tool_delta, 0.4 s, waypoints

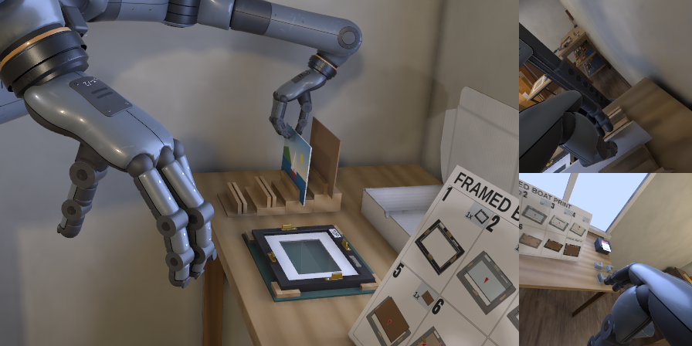R -90 246 491, 0 100 0, 93 0 -36, 96, tips 17 -13 122, 29 106 123, 6 107 125, -18 107 121. L 90 428 1411, 5 100 1, 97 -5 25, 15, tips 17 -30 124, 25 -62 125, 6 -62 125, -14 -63 121. Base. Camera 587, 2 35 94, 100 -5 0

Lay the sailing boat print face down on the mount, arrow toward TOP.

R499500500t500500500 L500500509500500500485t500492500i499509500m500509500r500508500 B500500500
